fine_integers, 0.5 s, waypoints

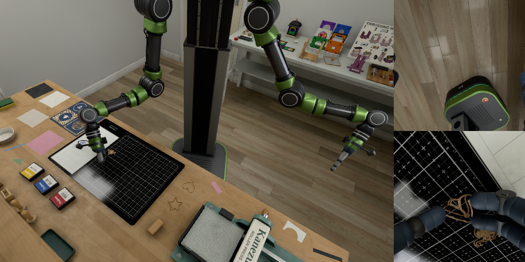R 456 -428 11, 0 0 -100, -85 -53 0, 23, tips 0 -22 129, 12 18 130, -12 18 130. L 312 715 87, 1 1 -100, 76 -64 0, 126, tips 0 75 145, 12 -74 147, -12 -74 147. Base. Camera 1044 96 898, -70 -8 -71, -15 99 4
45635,-42815,1143,-27459,15258,-39,2305,0,-2178,12876,1152,1837,13036,-1152,1837,13043,31156,71549,8684,-28441,-13213,-224,12610,0,7519,14543,1152,-7409,14653,-1151,-7409,14653,0,0,0

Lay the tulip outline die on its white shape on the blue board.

45593,-42823,3216,-27486,15254,-30,823,0,-1624,12656,1152,1404,12886,-1151,1405,12879,31127,71605,8650,-28448,-13217,-222,12610,0,7520,14542,1151,-7410,14652,-1152,-7410,14652,0,-3,0
